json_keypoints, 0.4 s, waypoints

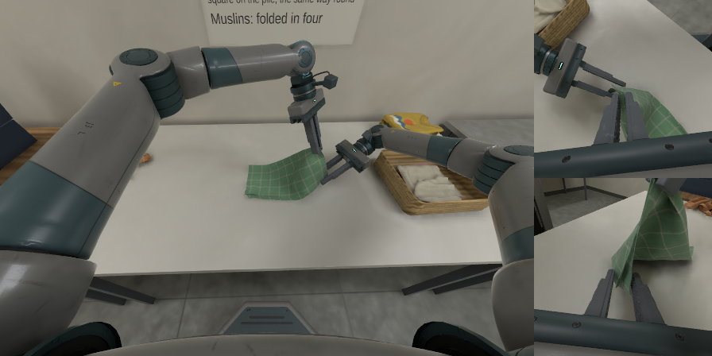R 591 -206 52, -38 81 -45, 90 43 0, 29. L 600 -165 189, -24 -34 -91, -81 59 -1, 10. Base. Head 0 49. Camera 135 -2 576, 66 0 -75, 0 -100 0
{"right": {"points": [637.2, -302.7, 106.3, 568.9, -216.7, 52.1, 613.6, -195.5, 52.1]}, "left": {"points": [628.6, -124.6, 298.1, 587.9, -156.1, 188.6, 611.9, -173.7, 188.8]}, "base": [0.0, 0.0, 0.000], "head": [-0.001, 0.850]}

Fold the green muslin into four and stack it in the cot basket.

{"right": {"points": [635.1, -312.8, 110.3, 574.1, -223.3, 56.1, 604.3, -208.9, 56.1]}, "left": {"points": [628.8, -124.8, 297.5, 591.8, -159.0, 188.1, 608.5, -171.2, 188.3]}, "base": [0.9, -0.7, 0.001], "head": [-0.001, 0.848]}
